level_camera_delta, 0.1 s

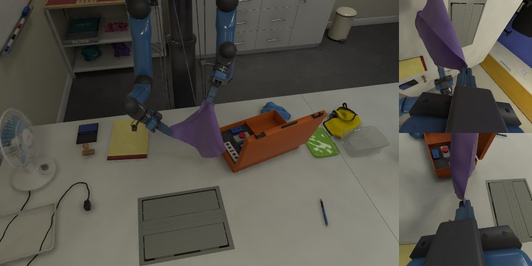R -145 943 869, 69 72 -1, 20 -21 -96, 2. L 37 772 893, -36 66 -66, 15 -65 -74, 2. Base. Camera 1182, 0 74 67, 100 0 0

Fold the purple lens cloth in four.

R487488491492505510501 L506511496503501500499
